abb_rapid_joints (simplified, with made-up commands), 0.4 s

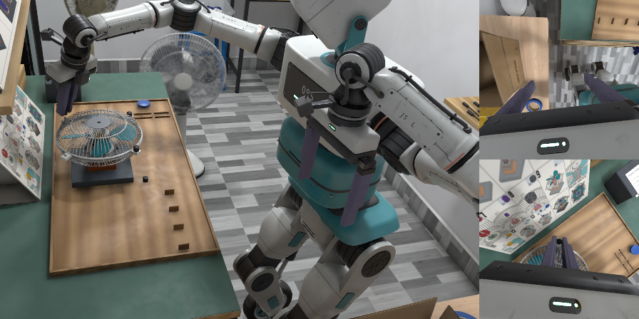R joints 106 40 -109 60 -93 84 -105, 630 -420 157, 18 -27 -94, -83 -56 0, 14. L joints 137 67 -93 123 129 -112 64, 281 279 307, 0 0 -100, 0 -100 0, 128. Torso joints 335. Base. Camera 788 803 865, -42 -70 -58, -89 45 10
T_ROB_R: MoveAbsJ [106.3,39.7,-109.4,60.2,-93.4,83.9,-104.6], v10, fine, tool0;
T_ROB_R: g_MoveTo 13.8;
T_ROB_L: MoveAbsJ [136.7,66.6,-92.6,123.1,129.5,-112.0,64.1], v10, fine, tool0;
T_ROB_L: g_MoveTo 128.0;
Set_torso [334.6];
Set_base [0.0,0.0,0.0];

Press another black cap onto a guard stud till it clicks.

T_ROB_R: MoveAbsJ [105.8,40.1,-109.2,60.6,-93.3,83.2,-105.0], v10, fine, tool0;
T_ROB_R: g_MoveTo 0.0;
Set_base [-0.1,0.0,0.0];
